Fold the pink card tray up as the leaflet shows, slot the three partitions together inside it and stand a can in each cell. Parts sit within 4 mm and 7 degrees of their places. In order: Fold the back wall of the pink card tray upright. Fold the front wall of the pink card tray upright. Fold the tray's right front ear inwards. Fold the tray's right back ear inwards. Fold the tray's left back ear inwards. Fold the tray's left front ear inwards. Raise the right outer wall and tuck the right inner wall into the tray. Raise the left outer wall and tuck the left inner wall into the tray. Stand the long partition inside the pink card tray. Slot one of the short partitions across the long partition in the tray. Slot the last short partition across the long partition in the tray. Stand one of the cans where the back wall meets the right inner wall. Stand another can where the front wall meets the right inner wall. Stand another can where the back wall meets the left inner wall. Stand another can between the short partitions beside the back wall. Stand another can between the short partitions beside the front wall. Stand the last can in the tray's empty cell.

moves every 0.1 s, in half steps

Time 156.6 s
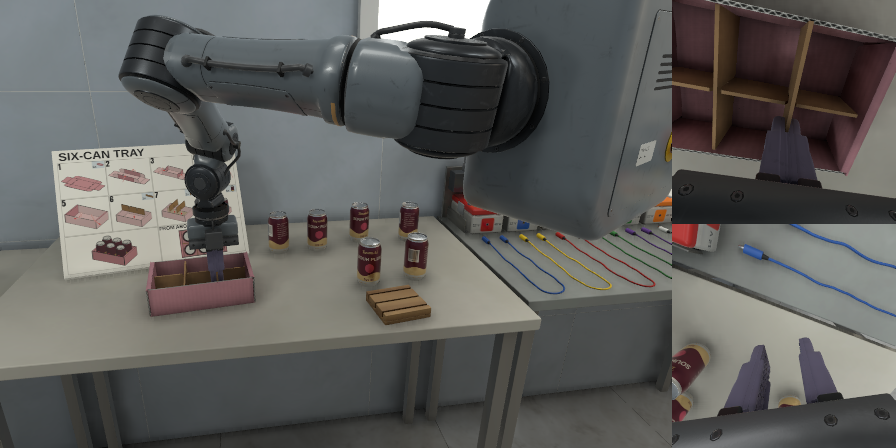C521 R590593522500600500565500424032e658499524 L438616465500600500596500528002e446507402

L500530498
L500518498
hold
hold
L500502500500500500524
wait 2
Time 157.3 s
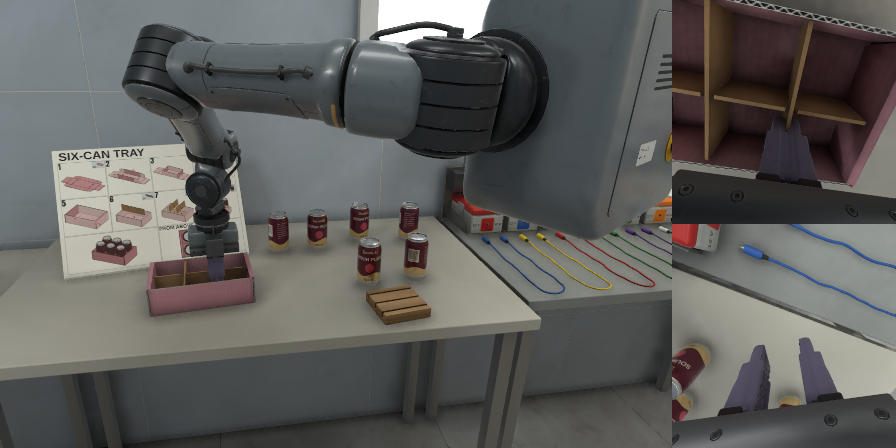C521 R590593522500600500565500424032e658499524 L438619465500600500596500528002e446509403

hold
hold
hold
hold
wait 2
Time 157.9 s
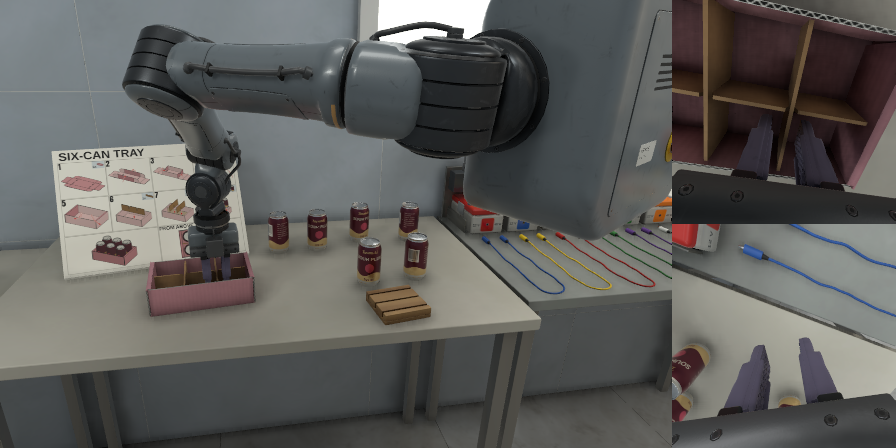C521 R590593522500600500565500424032e658499524 L438619465500600500596500528026e446509403

hold
L500496500
L500480500
L502462500
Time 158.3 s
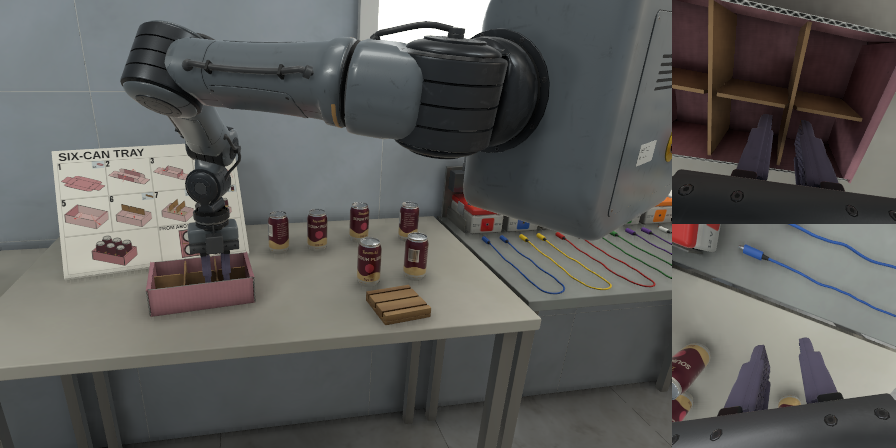C521 R590593522500600500565500424032e658499524 L438616465500600500596500528026e446508402

L510448502500504500500
L524444507500510500540
L554458514500520500540
L581474521498530500540
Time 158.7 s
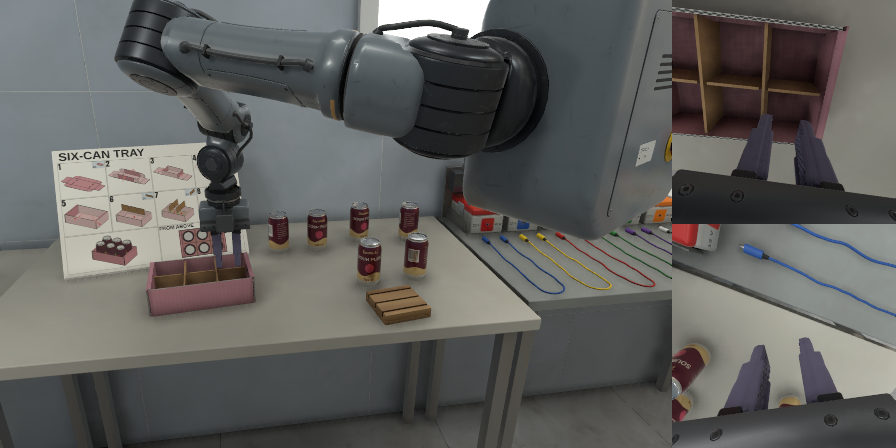C521 R589593522500600500565500424032e658499524 L444607466500600501598500520026e446502401

L593480523498534500540
L595482525500534500540
L593482523500534500538e523480539
L593482523500534500500e526480543
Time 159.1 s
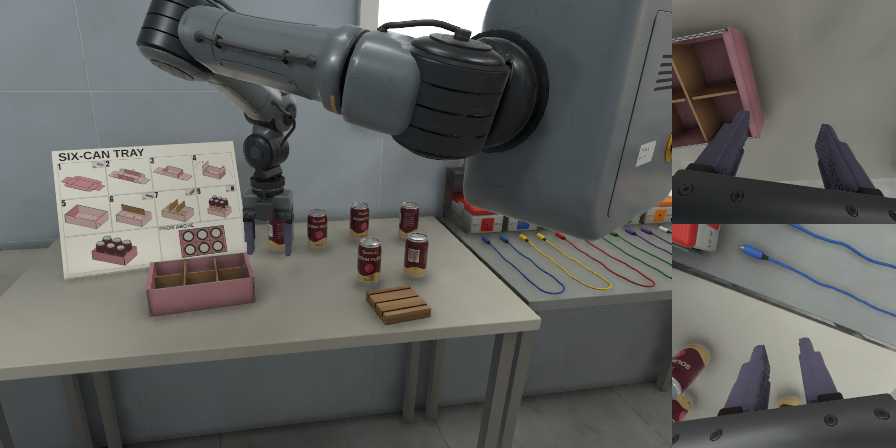C521 R590593522500600500565500424032e658499524 L468602472499600500600501491075e450497408

L593482523500534498500e527482541
L593482523500534498500
L593482525500534500500
L593484523500534500500
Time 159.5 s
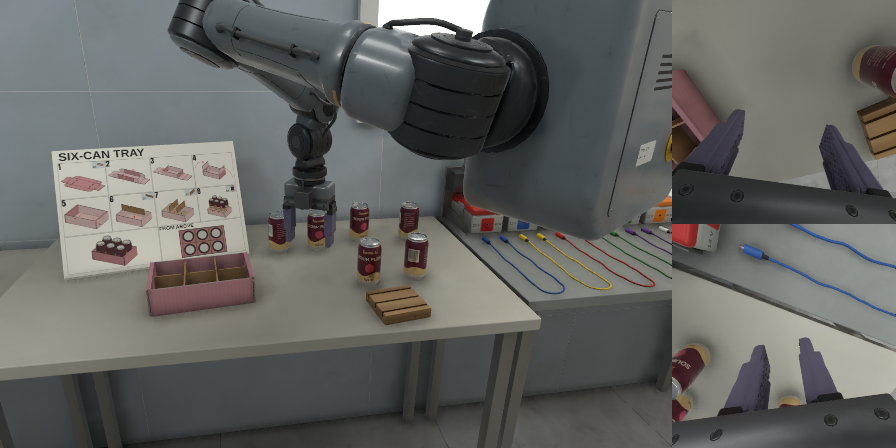C521 R590593522500600500565500424032e658499524 L488598478500600500594501465078e457494418

L593486523500534500500
L591490523500534500500
L593490523500536498500
L589492523500534498500
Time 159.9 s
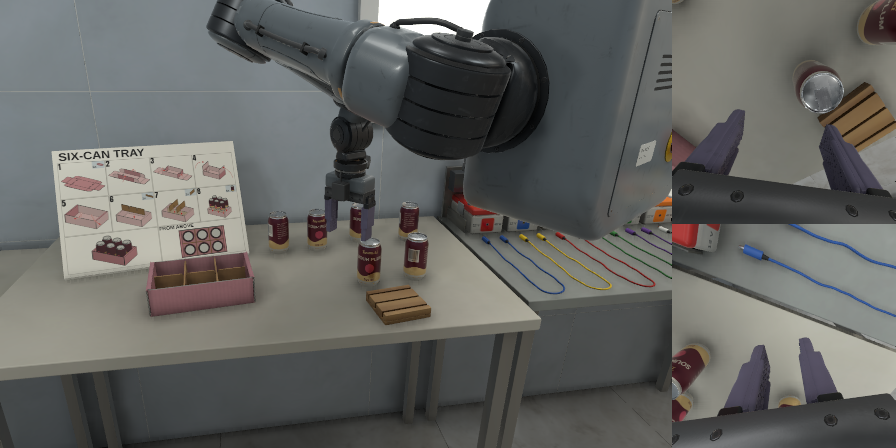C521 R590593522500600500565500424032e658499524 L509595483500600500581500441078e467492429

L575494521500528500500
L558496514500520500500
L532496507500512500500
hold
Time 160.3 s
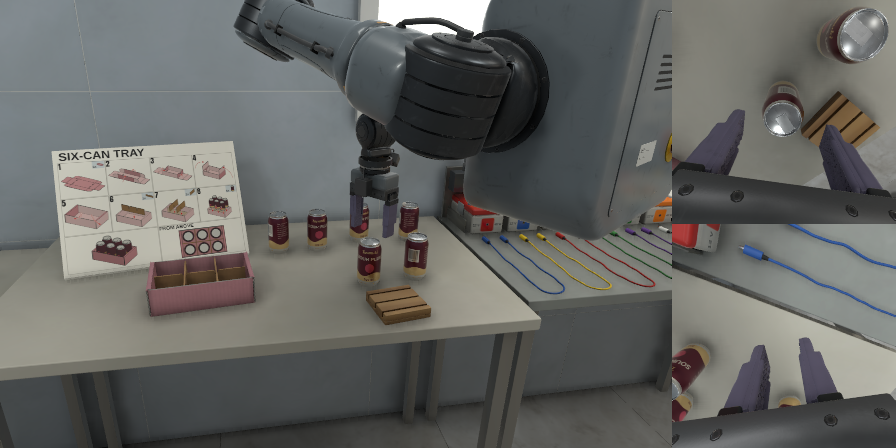C521 R590593522500600500565500424032e658499524 L519595485500600500572500431078e475492436

hold
hold
L496526500e502510504
L492550498
